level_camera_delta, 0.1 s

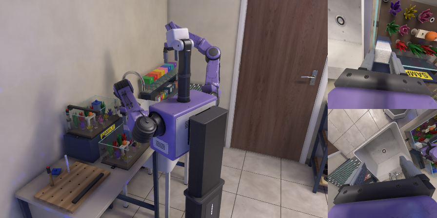R 48 391 1681, 0 100 0, -72 0 -70, 94. L -261 782 1523, -1 100 0, -41 0 -91, 43. Base. Camera 929, 0 41 91, 100 1 0

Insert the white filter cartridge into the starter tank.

R500500500 L499500499500500500515 B500500500
